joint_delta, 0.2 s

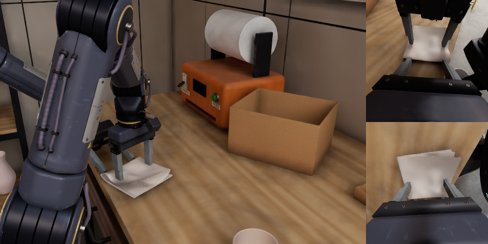R joints -21 17 -14 113 -19 55 -49, 397 -199 908, 0 0 -100, -92 39 0, 86. L joints -17 52 5 89 44 56 60, 423 -135 895, -33 -78 -53, -92 39 0, 80. Torso joints 444. Camera -334 -585 1383, 87 30 -40, 33 -94 0

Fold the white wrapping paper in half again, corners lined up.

R508510497513496474499500
